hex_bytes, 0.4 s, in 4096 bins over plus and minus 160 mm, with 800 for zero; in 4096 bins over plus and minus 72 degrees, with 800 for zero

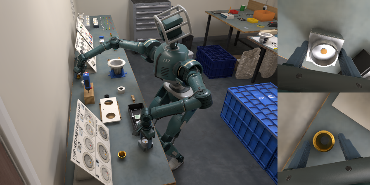R -534 938 1610, -36 91 23, 54 0 84, 61. L 38 935 841, 0 100 1, -54 0 84, 63. Base. Camera 971, 0 57 82, 100 0 0

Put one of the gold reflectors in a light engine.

800800800800800800A72800800800800800800839800800800
